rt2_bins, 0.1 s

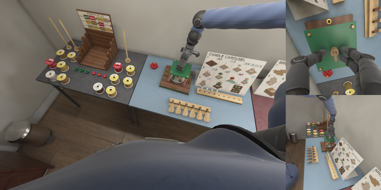R 761 -413 185, -4 4 -100, -76 65 5, 42, tips 0 -33 177, 15 31 178, -15 31 178. Base. Camera 123 -17 932, 48 -6 -88, -12 -99 0

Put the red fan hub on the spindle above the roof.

0 128 128 135 128 128 128 185 128 128 128 128 128 128 128 128 128 128 128 128
